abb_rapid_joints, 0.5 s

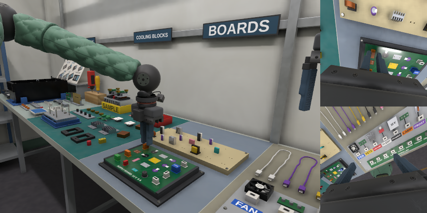R joints 106 27 -87 98 -75 98 -107, 740 8 231, 0 0 -100, 0 -100 0, 110. L joints -28 115 19 122 103 -69 55, 607 460 38, 0 0 -100, 26 -96 0, 17. Torso joints 467. Camera 332 -116 308, 48 85 -23, 87 -49 1
T_ROB_R: MoveAbsJ [106.0,27.0,-86.7,98.1,-74.6,98.1,-107.4], vmax, fine, tool0;
T_ROB_R: g_MoveTo 110.0;
T_ROB_L: MoveAbsJ [-27.6,114.6,18.9,122.0,103.1,-69.3,54.9], vmax, fine, tool0;
T_ROB_L: g_MoveTo 16.8;
Set_torso [467.0];

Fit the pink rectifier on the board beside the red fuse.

T_ROB_L: MoveAbsJ [-38.2,121.4,28.6,112.9,107.6,-68.5,11.4], vmax, fine, tool0;
